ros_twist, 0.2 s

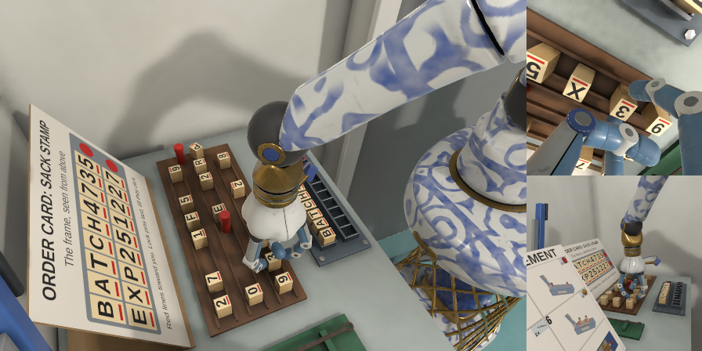R 474 -54 40, 1 -1 -100, 4 100 -1, 36, tips 0 29 102, 21 12 146, -22 12 147. Base. Camera 627 233 568, -29 -62 -73, -91 42 1

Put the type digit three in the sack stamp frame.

twist: {linear: {x: 0.000, y: 0.000, z: 0.000}, angular: {x: 0.00, y: 0.00, z: 0.00}}
gripper: {position: 0.032}
thumb: {thumb_x: 0.000, thumb_y: 0.000, thumb_z: 0.000}
index: {index_x: -0.020, index_y: -0.011, index_z: 0.000}
middle: {middle_x: 0.024, middle_y: -0.015, middle_z: 0.000}
cmd_vel: {linear: {x: 0.000, y: 0.000}, angular: {z: 0.00}}
